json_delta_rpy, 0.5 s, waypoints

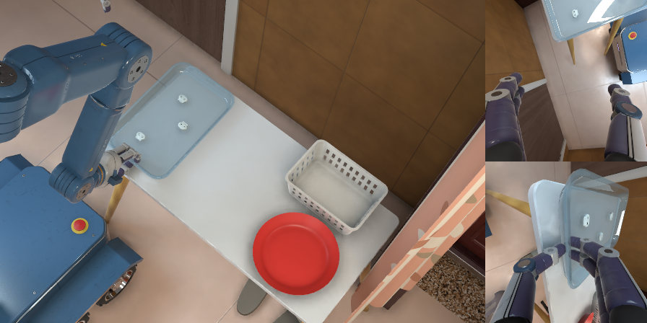R 351 -199 22, 71 3 -70, 70 3 72, 2, tips 0 -9 145, 12 10 147, -12 10 147. L 628 35 208, 9 -30 -95, -92 33 -19, 126, tips 0 75 145, 12 -74 147, -12 -74 147. Camera -133 -809 1541, 39 24 -89, 63 -77 7

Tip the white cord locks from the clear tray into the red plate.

{"right": {"position": {"x": -0.6, "y": -0.2, "z": 6.3}, "rotation": {"roll": 0.1, "pitch": -1.2, "yaw": 0.0}, "grip": 0.00, "thumb": {"thumb_x": 0.0, "thumb_y": 25.6, "thumb_z": -15.6}, "index": {"index_x": 0.0, "index_y": -22.0, "index_z": -11.0}, "middle": {"middle_x": 0.0, "middle_y": -22.5, "middle_z": -11.4}}, "left": {"position": {"x": 0.4, "y": -0.2, "z": -0.1}}}
